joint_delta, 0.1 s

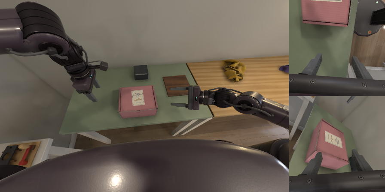R joints 85 104 -112 132 -16 30 5, 376 -184 219, 35 86 -36, 71 0 70, 70. L joints 136 46 -123 122 -76 27 71, 404 195 272, 0 0 -100, -100 0 0, 70. Torso joints 801. Base. Head -6 57. Camera 123 -8 648, 54 -5 -84, -10 -100 0

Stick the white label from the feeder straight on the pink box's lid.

done
